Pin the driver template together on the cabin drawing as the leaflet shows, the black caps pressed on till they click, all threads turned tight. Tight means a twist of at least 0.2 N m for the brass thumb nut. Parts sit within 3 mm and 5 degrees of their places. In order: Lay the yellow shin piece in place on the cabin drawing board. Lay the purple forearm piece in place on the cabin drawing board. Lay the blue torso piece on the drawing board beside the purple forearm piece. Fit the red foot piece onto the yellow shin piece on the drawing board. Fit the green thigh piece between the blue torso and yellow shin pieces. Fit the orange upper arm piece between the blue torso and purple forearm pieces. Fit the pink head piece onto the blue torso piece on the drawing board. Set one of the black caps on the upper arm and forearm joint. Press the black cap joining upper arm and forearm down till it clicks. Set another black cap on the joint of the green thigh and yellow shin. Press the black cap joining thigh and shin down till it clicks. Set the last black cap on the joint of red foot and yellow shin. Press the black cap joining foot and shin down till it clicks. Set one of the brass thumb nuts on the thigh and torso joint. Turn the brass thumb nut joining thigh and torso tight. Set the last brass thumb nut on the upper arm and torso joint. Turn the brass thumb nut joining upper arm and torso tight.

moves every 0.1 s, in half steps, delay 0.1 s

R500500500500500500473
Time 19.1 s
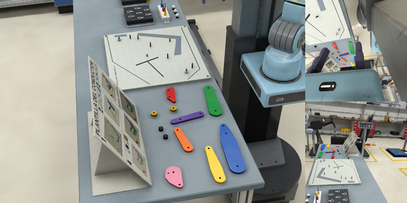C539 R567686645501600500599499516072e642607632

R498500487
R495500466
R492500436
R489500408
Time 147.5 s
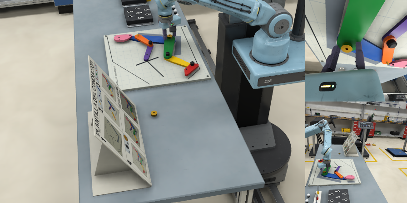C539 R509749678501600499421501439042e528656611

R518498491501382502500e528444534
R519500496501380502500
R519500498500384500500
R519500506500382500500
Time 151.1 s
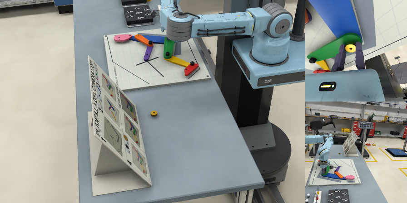C539 R514749685501600500534499594024e520690603

R506502488500616500500e500560490
R503502488500604500500e502558493
R502502489500584500500
R500502493500550500500
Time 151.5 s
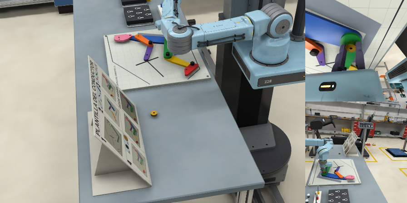C539 R516749683501600500595499530023e520703601

R499502496500518500500
hold
hold
R500500500500500500500
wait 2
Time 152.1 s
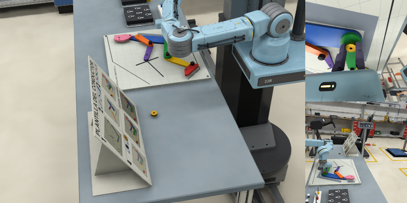C539 R516749682501600500599499515023e520707601

hold
R500500500500500500519
hold
hold
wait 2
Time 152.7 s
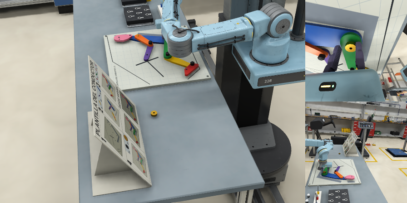C539 R516749682501600500599499515042e520707601

hold
R500500500500490500500
R504498505500460500500
R506498511500430500500
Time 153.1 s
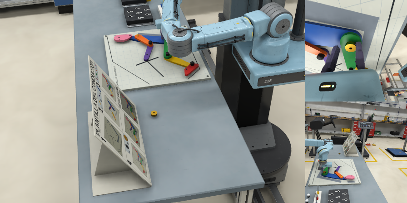C539 R516749682501600500598499522042e520706601

R501498514500406500500
R492498516498388501500e498440517
R485498514498384501500e499444518
R483500510500382500500e501446514
